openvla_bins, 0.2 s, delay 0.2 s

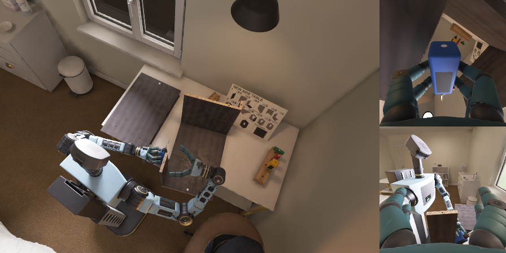R -66 171 1225, -94 -33 6, 32 -85 41, 112, tips 18 -73 127, 19 73 127, -19 73 127, -19 -73 127. L -188 195 1609, 97 20 -9, 20 -58 79, 34, tips 19 26 130, 19 -25 130, -19 -25 130, -19 26 131. Base. Camera 2448, 8 -40 -91

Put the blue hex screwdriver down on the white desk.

128 128 128 128 128 128 255 128 128 128 128 128 128 128 128 128 128 128 128 141 120 136 112 106 134 44 128 128 128 128 128 128 128 128 128 128 128 128 128 128 128
